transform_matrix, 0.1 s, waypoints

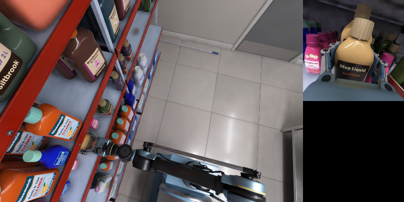R 270 736 1122, 0 100 1, 100 0 0, 83. Camera 290 351 1959, 33 9 -94, 27 -96 0
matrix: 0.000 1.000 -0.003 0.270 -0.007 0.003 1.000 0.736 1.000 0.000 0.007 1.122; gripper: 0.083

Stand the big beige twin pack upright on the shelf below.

matrix: 0.001 1.000 -0.001 0.272 -0.008 0.001 1.000 0.736 1.000 -0.001 0.008 1.123; gripper: 0.060
